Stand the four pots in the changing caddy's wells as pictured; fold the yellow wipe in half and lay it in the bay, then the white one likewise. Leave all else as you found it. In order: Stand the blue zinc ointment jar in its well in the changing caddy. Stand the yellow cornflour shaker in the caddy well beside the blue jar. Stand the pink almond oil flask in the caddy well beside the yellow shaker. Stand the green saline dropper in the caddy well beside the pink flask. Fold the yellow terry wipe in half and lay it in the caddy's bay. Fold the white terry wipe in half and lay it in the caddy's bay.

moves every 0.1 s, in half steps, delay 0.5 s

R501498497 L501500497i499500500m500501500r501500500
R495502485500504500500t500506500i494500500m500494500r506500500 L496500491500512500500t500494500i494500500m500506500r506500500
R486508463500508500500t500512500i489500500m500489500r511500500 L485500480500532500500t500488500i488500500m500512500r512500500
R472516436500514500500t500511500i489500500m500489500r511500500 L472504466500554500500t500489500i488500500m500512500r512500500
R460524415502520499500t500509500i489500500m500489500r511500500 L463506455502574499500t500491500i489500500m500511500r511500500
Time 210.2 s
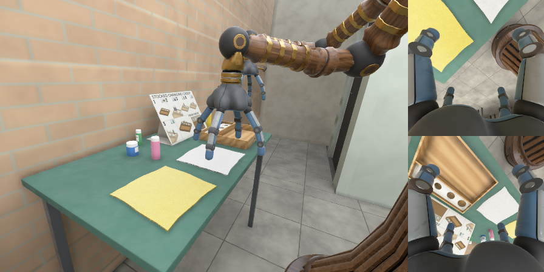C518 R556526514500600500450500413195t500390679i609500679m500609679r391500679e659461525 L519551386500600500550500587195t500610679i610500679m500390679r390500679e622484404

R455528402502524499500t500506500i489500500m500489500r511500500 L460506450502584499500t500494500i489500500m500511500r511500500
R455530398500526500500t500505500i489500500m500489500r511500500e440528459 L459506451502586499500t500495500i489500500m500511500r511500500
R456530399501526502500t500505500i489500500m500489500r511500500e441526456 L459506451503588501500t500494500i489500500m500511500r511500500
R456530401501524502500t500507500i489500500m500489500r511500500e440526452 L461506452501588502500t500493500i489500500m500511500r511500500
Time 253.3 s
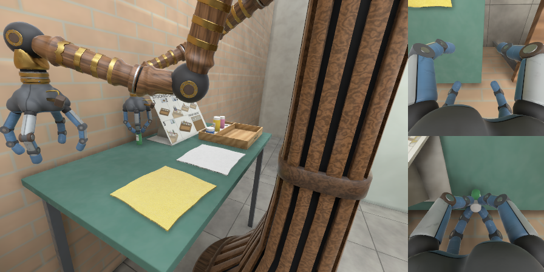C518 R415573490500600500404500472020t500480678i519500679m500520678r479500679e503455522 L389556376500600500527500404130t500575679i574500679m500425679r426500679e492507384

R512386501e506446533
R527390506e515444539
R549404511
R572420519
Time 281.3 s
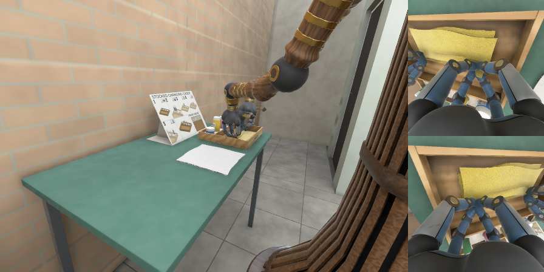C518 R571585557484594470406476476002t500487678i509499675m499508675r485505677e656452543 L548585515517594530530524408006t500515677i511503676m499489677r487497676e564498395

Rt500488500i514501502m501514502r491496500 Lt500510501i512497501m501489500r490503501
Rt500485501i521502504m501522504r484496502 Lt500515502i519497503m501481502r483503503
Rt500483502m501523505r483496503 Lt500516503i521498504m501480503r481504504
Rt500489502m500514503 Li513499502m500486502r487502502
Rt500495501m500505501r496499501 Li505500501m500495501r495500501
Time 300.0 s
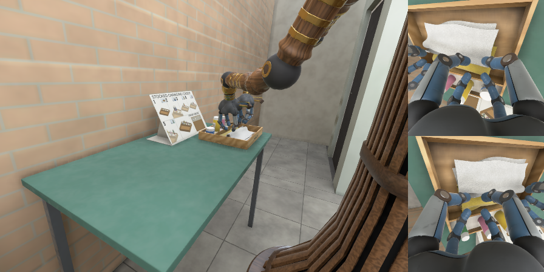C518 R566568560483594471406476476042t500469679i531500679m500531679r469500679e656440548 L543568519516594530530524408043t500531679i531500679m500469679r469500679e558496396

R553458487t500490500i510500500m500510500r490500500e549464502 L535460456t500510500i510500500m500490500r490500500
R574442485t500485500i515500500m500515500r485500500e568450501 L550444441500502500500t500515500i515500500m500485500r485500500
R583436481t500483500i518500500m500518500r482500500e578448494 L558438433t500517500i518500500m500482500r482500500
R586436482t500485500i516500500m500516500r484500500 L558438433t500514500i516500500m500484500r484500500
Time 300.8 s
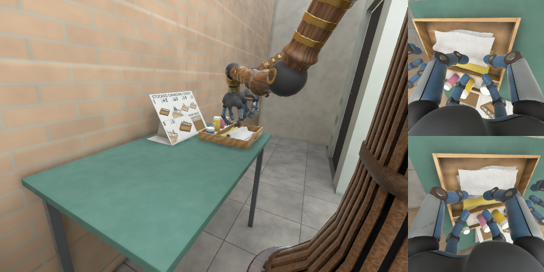C518 R578558558483594471406475476065t500457679i541500679m500542679r458500679e672429547 L550558509516594530530525408065t500543679i542500679m500458679r458500679e563504384

R505494498 L506494493
R499498498499500498500
hold
hold
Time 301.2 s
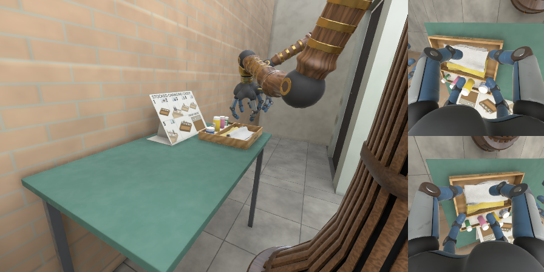C518 R593547555483594471406475476089t500445679i554500679m500554679r445500679e686421544 L561547498516594531530525408089t500554679i555500679m500446679r445500679e568508376

hold
hold
hold
hold
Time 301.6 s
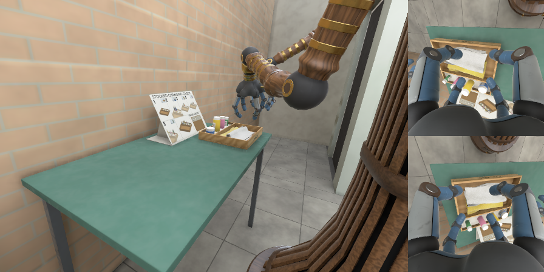C518 R595546555483594470406476476090t500445679i555500679m500555679r445500679e686420544 L562546496517594530530524408089t500554679i555500679m500445679r445500679e568508376

hold
hold
hold
hold
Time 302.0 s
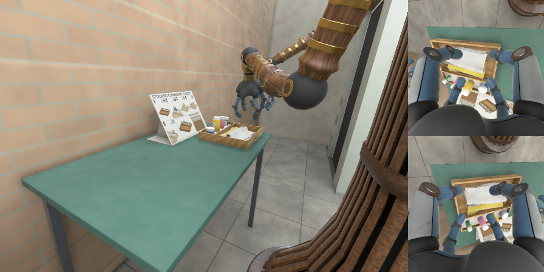C518 R595546555484594470406476476090t500445679i555500679m500555679r445500679e686420544 L562546496517594530530524408089t500554679i555500679m500445679r445500679e568508376

hold
hold
hold
hold
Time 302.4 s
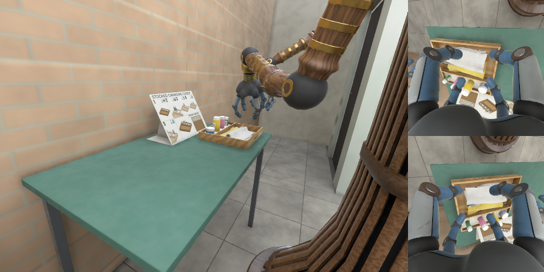C518 R595546555484594470406476476090t500445679i555500679m500555679r445500679e686420544 L562546496517594530530524408089t500554679i555500679m500445679r445500679e568508376

hold
hold
hold
hold
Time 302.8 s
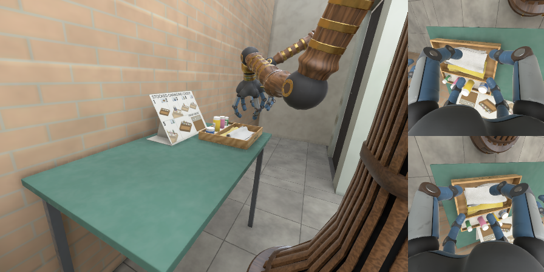C518 R595546555484594470406476476090t500445679i555500679m500555679r445500679e686420544 L562546496517594530530524408089t500554679i555500679m500445679r445500679e568508376

done
